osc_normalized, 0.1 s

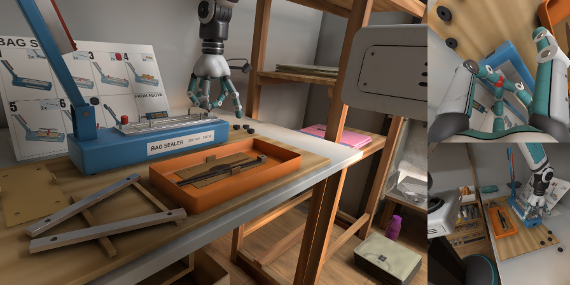R 610 33 104, 0 0 -100, -5 100 0, 11, tips 0 -13 132, 89 -29 145, 8 11 132, -8 11 132, -98 -32 141. Base. Camera 34 494 264, 72 -61 -33, -63 -78 6

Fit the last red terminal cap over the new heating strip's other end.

[0.000, 0.000, -0.015, 0.000, 0.000, 0.000, 1.00, 0.000, 0.000, 0.000, 0.000, 0.000, 0.000, 0.000, 0.000, 0.000, 0.000, 0.000, 0.000, 0.000, 0.000, 0.000, 0.000, 0.000, 0.000]
